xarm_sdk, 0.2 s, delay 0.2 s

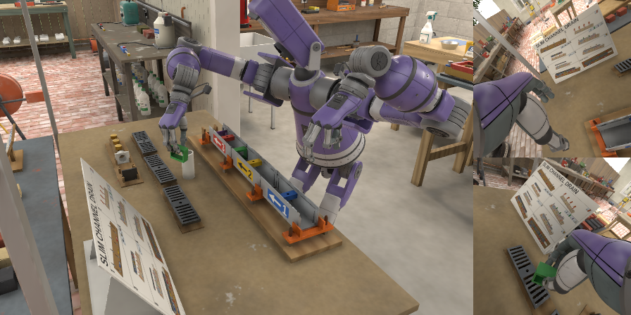R 543 -146 189, -2 12 -99, 97 24 1, 19, tips 15 30 125, 24 64 126, 6 64 125, -10 43 56. L 477 323 318, 0 0 -100, -99 17 0, 78, tips 15 0 124, 24 -93 125, 6 -93 125, -10 -40 66. Base. Camera 1193 735 728, -63 -61 -47, -69 72 0
right.set_servo_cartesian([543.2, -145.7, 188.8, 179.6, -7.0, 104.0])
right.set_gripper_position(166)
right.move_thumb(15.3, 29.8, 124.6)
right.move_index(23.9, 63.5, 125.7)
right.move_middle(6.2, 63.6, 125.2)
right.move_ring(-9.9, 43.1, 55.7)
left.set_servo_cartesian([476.8, 323.5, 318.0, 179.8, 0.1, -99.9])
left.set_gripper_position(691)
left.move_thumb(15.2, -0.3, 124.5)
left.move_index(23.6, -93.3, 125.4)
left.move_middle(6.3, -93.3, 125.3)
left.move_ring(-9.9, -40.5, 66.3)
base.move(0.0, 0.0, 0.0)

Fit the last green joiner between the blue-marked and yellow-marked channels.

right.set_servo_cartesian([528.8, -125.2, 187.5, 179.7, -7.0, 106.5])
right.set_gripper_position(33)
right.move_thumb(17.8, 45.7, 119.7)
right.move_index(23.0, 54.9, 123.5)
right.move_middle(5.8, 57.5, 123.1)
left.set_servo_cartesian([477.4, 323.8, 317.6, 179.8, 0.1, -99.9])
left.set_gripper_position(695)
left.move_thumb(15.4, -0.3, 124.5)
left.move_index(23.6, -93.5, 125.3)
left.move_middle(6.3, -93.5, 125.3)
left.move_ring(-9.9, -40.6, 65.5)
base.move(-0.2, -0.2, 0.0)
